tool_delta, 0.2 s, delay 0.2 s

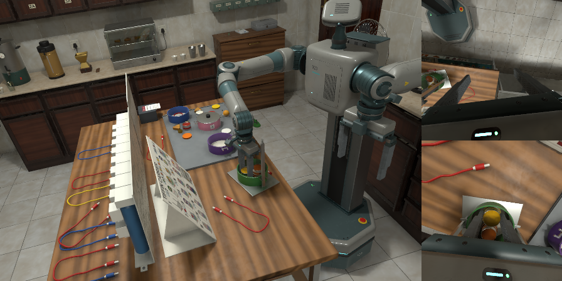R 62 860 1073, 0 100 0, -50 0 86, 47. L 389 610 755, 0 100 0, 50 0 -87, 128. Base. Camera 915, -6 53 84, 99 11 0

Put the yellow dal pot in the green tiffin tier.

R500500516500500500490 L500500500500500500500 B500500500
